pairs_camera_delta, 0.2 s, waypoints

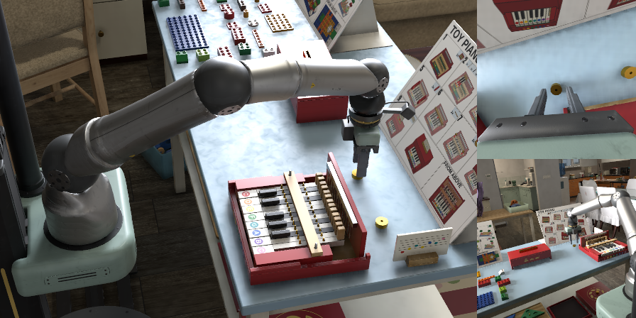R 265 12 1609, 1 78 62, 3 62 -78, 39. Base. Camera 1059, -1 -78 -63

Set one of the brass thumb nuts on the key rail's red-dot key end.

position x=-2 y=+7 z=+6 rotation rx=+0.5 ry=-0.3 rz=+0.4 | base forward=+0 left=+0 turn_left=+0.0
